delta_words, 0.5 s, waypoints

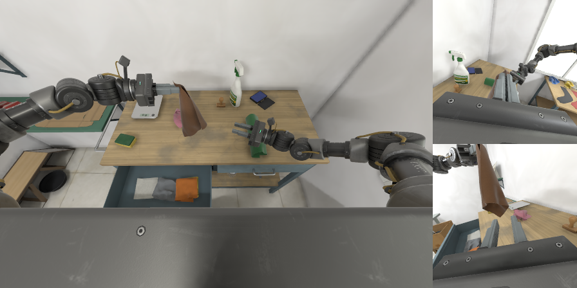R 90 527 404, -94 2 35, 35 -6 94, 27. L -141 329 422, 96 14 22, 22 0 -97, 2. Base. Head 0 59. Camera 1571, 0 86 52, 100 0 0

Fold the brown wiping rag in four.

R left 10 up 3 away 3 tipaway 3 cw 20 tipright 2 L right 10 away 15 ccw 16 close 2
